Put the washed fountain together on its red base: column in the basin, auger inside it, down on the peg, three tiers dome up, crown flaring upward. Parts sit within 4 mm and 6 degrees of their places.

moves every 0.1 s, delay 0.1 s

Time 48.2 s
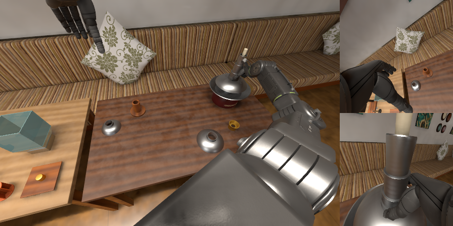C550 R596615419454583532557499582057t513503605i520572605m505572605r491536547l482535543e595579309 L457529329500600500558500419081t513510603i518411604m503410605r489410602l476412586e437484241

Rt500499500i500503500m500502500
Rt500498500i500503500m500503500
Rt500492500i500509500m500509500r500499503l500500502
R500499498i500510500m500510500l500499503
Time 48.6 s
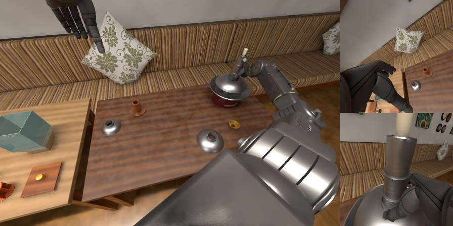C550 R596615419454583532557499582061t513501605i520575605m505575605r491536547l482535543e595579310 L457529329500600500558500419081t513510603i518411604m503410605r489410602l476412586e437484241

Rt500496500i500507500r500498506l501499505
R500498497r500500503l501499504
R504491495r500501503l500500502
R508482491r500500502l500500501
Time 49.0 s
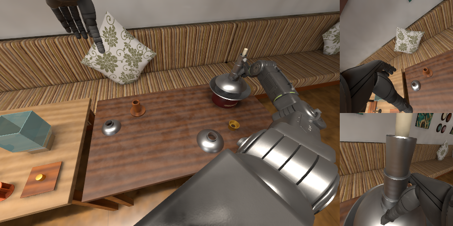C550 R596614418454583532557499582077t513494605i520585605m505584605r491535552l482533548e596579309 L457529329500600500558500419081t513510603i518411604m503410605r489410602l476412586e437484241

R516468487l500500501
R521460481t499500500
R523460475500498500500r500500501
R522469468500496500500l501500501
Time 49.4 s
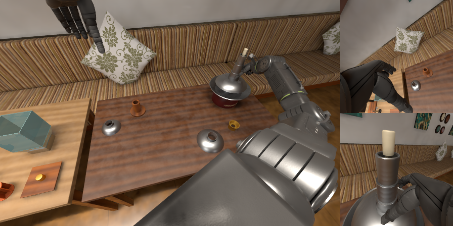C550 R601605414454583532557499582077t513494605i520585605m505584605r491535554l482533549e600577305 L457529329500600500558499419081t513510603i518411604m503410605r489410602l476412586e437484241

R519486458500493500500r500499501
R515502448500489500500
R510517441500487500500
R504526439500485500500
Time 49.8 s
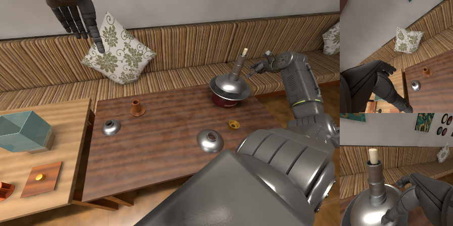C550 R607600403452583529551499586077t512494605i520585605m505584605r491534555l482533550e602581298 L457529329500600499558499419081t513510603i518411604m503410605r489410602l476412586e437484241

R496531439499484500500
R489533441499484500500e497526453
R481533442499484500500
R475532444500484500500
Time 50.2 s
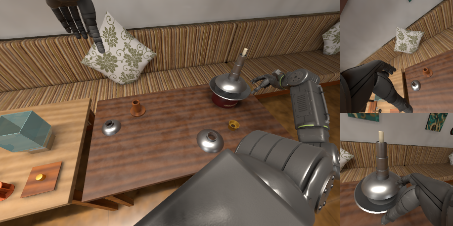C550 R606611381448583520534499594077t512494605i520585605m505584605r491534555l482533550e601594278 L457529329500600499558499419081t513510603i518411604m503410605r489410602l476412586e437485241

R468530446500484501500
R463528449500484501500
R458527451499484501500
R454525454499483501500
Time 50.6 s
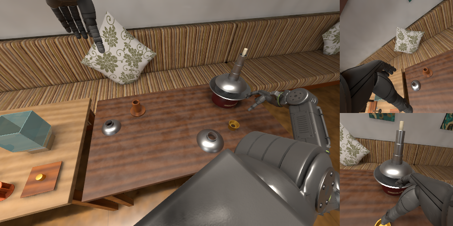C550 R596621363446583510517499599077t512494605i520585605m505584605r491534555l482533550e597601263 L457529330500600499558499419081t513510603i518411604m503410605r489410602l476412586e437485241

R450525457499483501500
R448525460500483501500
R448528464500483501500
R449531468500485501500
